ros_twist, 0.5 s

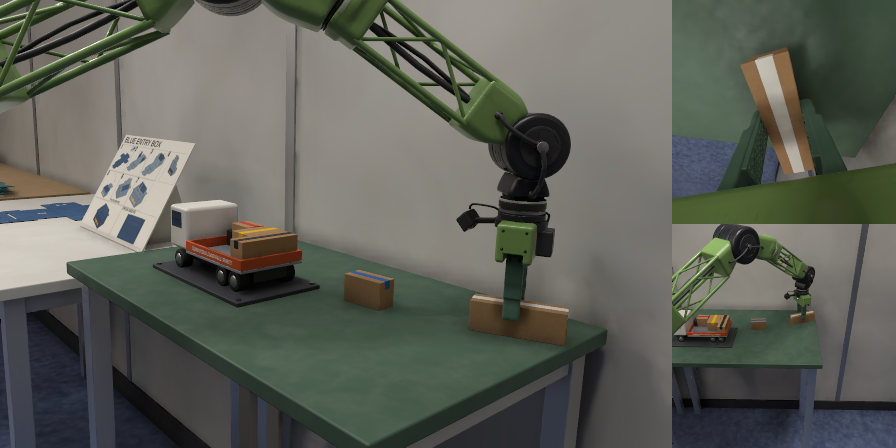R 1052 -243 28, 0 0 -100, 65 76 0, 36. Base. Camera 563 -960 313, 29 94 -19, 96 -29 3

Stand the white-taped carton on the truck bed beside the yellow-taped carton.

twist: {linear: {x: -0.086, y: 0.075, z: 0.085}, angular: {x: 0.00, y: 0.00, z: -0.11}}
gripper: {position: 0.028}
cmd_vel: {linear: {x: 0.000, y: 0.000}, angular: {z: 0.000}}
